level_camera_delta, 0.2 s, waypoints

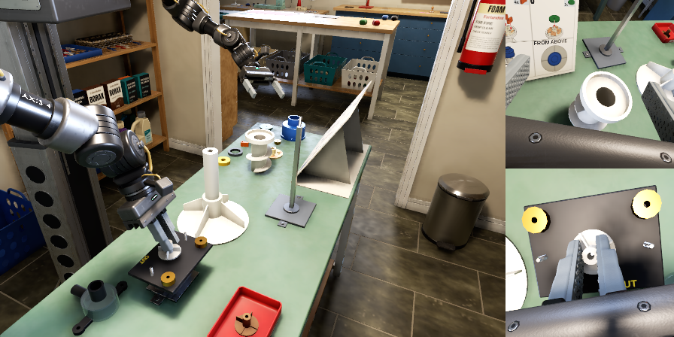R -161 495 535, 39 91 -15, -36 0 -93, 14. L 61 371 1141, 42 41 -81, -84 -17 -52, 110. Base. Camera 1356, 1 51 86, 100 -2 0

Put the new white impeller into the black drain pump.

R500522500500500501493 L501501499500500500500 B500500500
